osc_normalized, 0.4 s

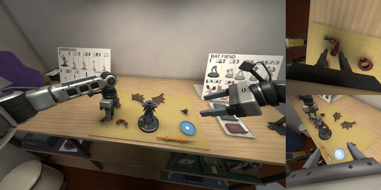R 370 -233 199, 39 59 -71, 84 -55 0, 85. L 447 177 29, -25 11 -96, 96 -10 -26, 36. Base. Head 0 40. Camera 125 0 452, 76 0 -64, 0 -100 0

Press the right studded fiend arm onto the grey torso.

[0.000, 0.000, 0.000, 0.000, 0.000, 0.000, -0.55, -0.002, 0.001, -0.011, 0.000, 0.000, 0.000, 1.00, 0.000, 0.000, 0.000, 0.000, 0.000]
